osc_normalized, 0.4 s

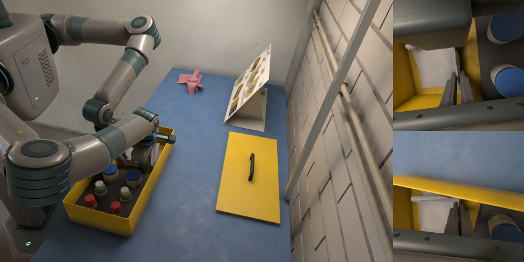R 519 -157 31, -7 22 -97, -21 -96 -20, 3. L 430 -137 31, 15 17 -97, -19 -96 -20, 8. Base. Camera 684 -831 765, 1 78 -63, 100 4 6

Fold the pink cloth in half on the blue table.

[-0.001, -0.002, 0.004, 0.002, 0.005, 0.001, 0.33, 0.002, -0.005, 0.005, 0.001, -0.004, -0.001, 0.38, 0.000, 0.000, 0.000]
